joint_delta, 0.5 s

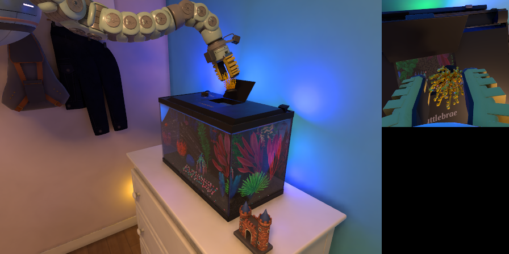R joints -74 23 22 9 3 -30 -12, 676 322 398, 41 3 -91, 67 -69 28, 38. Torso joints 1000. Camera 735 -507 482, -23 92 -32, 97 23 -2

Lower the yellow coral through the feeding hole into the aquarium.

R510489483482501533527495
